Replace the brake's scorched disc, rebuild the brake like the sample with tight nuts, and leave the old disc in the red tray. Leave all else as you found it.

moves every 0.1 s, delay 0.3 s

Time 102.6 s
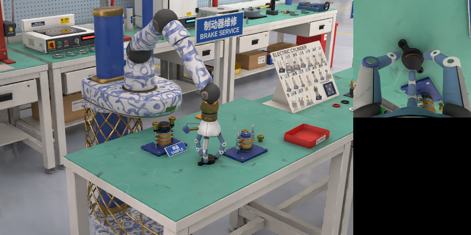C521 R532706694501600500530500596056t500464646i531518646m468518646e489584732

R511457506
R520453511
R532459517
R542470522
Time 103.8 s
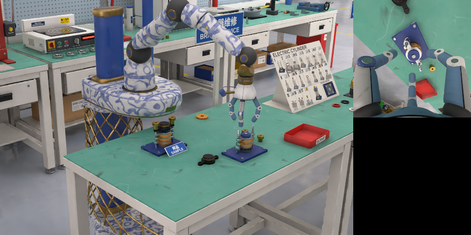C521 R568678714500600500530500596071t500456646i537522646m462522646e504577747

R499524500
R500522499t500502500i498499500m502499500
R500517499t500505500i496498500m504498500
R500511500
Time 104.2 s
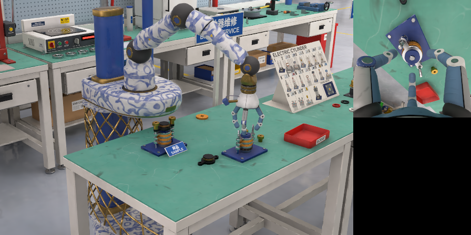C521 R570688715500600500530500596071t500456646i537522646m462522646e507583745

Rt500505500i496498500m504497500
R499501500t500505500i496497500m504497500
Rt500505500i496497500
Rt500505500i496498500m504498500
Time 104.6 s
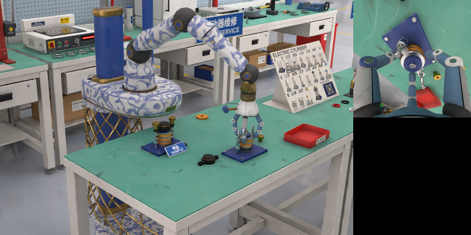C521 R570694715500600500530500596062t500461646i534520646m466520646e508585744

Rt500504500i496498500m504498500
Rt500504500i499500500m501500500
Rt500503499i496498499m504498499
Rt500510496i486492495m514492495
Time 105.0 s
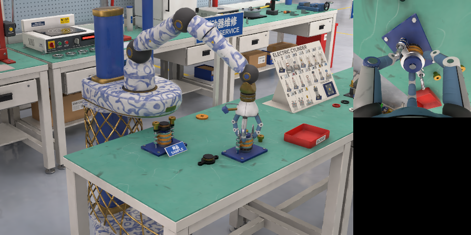C521 R569694714501600500530500596053t500468647i530518647m469518647e508585744

Rt500517493i477486490m523486490
R500495500t500519493i475486489m525485489
R500490500m525486489
R500482500
R500475500500500499500
R499472500502500497500
